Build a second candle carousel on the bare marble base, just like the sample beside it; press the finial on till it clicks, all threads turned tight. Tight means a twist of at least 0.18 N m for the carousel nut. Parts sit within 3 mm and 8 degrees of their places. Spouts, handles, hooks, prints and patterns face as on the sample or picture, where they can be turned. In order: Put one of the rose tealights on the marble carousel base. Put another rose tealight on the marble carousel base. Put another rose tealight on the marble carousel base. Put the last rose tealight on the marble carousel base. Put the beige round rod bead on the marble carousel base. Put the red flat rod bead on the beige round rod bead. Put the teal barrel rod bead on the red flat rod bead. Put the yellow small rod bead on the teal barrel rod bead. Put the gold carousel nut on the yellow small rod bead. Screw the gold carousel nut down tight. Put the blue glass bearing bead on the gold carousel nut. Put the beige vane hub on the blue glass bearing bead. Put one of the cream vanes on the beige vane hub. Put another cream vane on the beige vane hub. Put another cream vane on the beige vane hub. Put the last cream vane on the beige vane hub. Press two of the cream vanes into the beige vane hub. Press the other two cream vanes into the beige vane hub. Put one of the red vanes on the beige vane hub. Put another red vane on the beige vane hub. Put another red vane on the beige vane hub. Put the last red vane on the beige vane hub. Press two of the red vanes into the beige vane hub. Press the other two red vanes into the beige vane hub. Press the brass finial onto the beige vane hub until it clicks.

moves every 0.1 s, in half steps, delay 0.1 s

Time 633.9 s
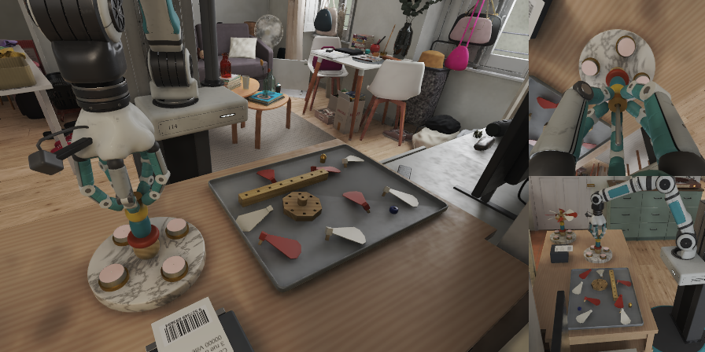C534 R449568336500600500467500594025t500480646i521493646m513517647r488516646l481494646e435472431

Ri503499500m502502500r498502500
Ri502499500l499499500
Rt500499500r498502500l499499500
R498500502500492500500t500499500m500501500l499499500
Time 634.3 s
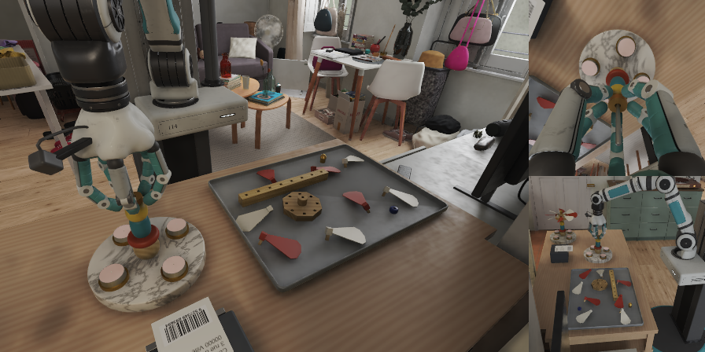C534 R449568336500600500467500594030t500477646i523493646m514519647r487518646l479493646e435472431

R498500502500456500500m500501500l498500500
R498498502500418500500t500499501l498500501
R500498502500400500500r500501500
R500498502500398500500
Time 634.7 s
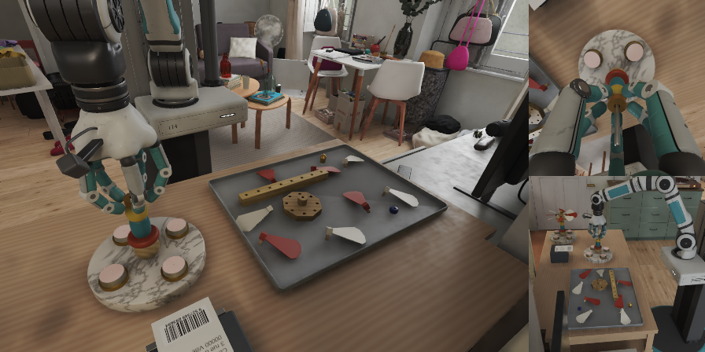C534 R449568336500600500424500565033t500476647i523492646m515520647r486520646l477492647e435472431

R498498502500398500500t500499500
R498498502500396498500
R498498502500396498500
R500498502500398500500
